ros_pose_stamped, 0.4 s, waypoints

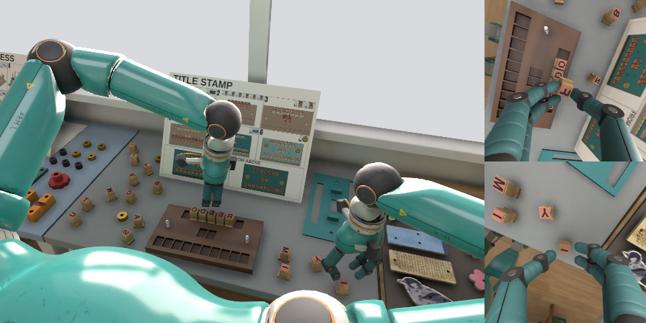R 346 -312 866, 0 0 -100, 50 -86 0, 27, tips 0 -23 146, 12 22 147, -12 22 147. L 448 9 903, 13 18 -97, 94 28 18, 13, tips 0 15 145, 12 -16 147, -12 -14 146. Base. Camera -77 -196 1451, 76 19 -63, 25 -97 1
right_pose: {position: {x: 0.3456, y: -0.3118, z: 0.8659}, orientation: {x: 0.966, y: 0.260, z: -0.002, w: 0.002}}
right_gripper: {position: 0.0275}
right_thumb: {thumb_x: 0.0000, thumb_y: -0.0227, thumb_z: 0.1456}
right_index: {index_x: 0.0115, index_y: 0.0220, index_z: 0.1467}
right_middle: {middle_x: -0.0115, middle_y: 0.0217, middle_z: 0.1465}
left_pose: {position: {x: 0.4478, y: 0.0089, z: 0.9031}, orientation: {x: -0.591, y: -0.799, z: -0.113, w: 0.003}}
left_gripper: {position: 0.0131}
left_thumb: {thumb_x: 0.0000, thumb_y: 0.0153, thumb_z: 0.1455}
left_index: {index_x: 0.0115, index_y: -0.0159, index_z: 0.1468}
left_middle: {middle_x: -0.0115, middle_y: -0.0140, middle_z: 0.1461}
base: {forward: 0.0000, left: 0.0000, turn_left: 0.000}

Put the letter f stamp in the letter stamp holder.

right_pose: {position: {x: 0.3455, y: -0.3118, z: 0.8658}, orientation: {x: 0.966, y: 0.260, z: -0.002, w: 0.001}}
right_gripper: {position: 0.0277}
right_thumb: {thumb_x: 0.0000, thumb_y: -0.0228, thumb_z: 0.1456}
right_index: {index_x: 0.0115, index_y: 0.0221, index_z: 0.1466}
right_middle: {middle_x: -0.0115, middle_y: 0.0218, middle_z: 0.1465}
left_pose: {position: {x: 0.4360, y: -0.0760, z: 0.8798}, orientation: {x: -0.568, y: -0.811, z: -0.144, w: -0.004}}
left_gripper: {position: 0.0113}
left_thumb: {thumb_x: 0.0000, thumb_y: 0.0140, thumb_z: 0.1444}
left_index: {index_x: 0.0115, index_y: -0.0144, index_z: 0.1464}
left_middle: {middle_x: -0.0115, middle_y: -0.0143, middle_z: 0.1462}
base: {forward: -0.0001, left: 0.0002, turn_left: 0.000}
